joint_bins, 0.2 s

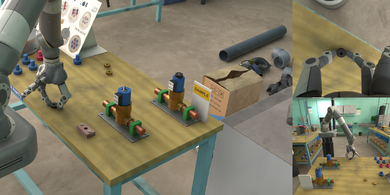R joints -27 54 18 96 -37 40 -61, 497 369 24, 0 0 -100, -35 94 0, 29, tips 0 -28 176, 30 125 157, 0 25 178, -30 124 157. Torso joints 874. Camera -273 -842 932, 62 58 -52, 71 -70 7

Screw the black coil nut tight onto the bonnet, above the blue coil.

128 128 128 128 128 128 128 19 128 129 128 128 128 128 128 127 128 128 128 128 128
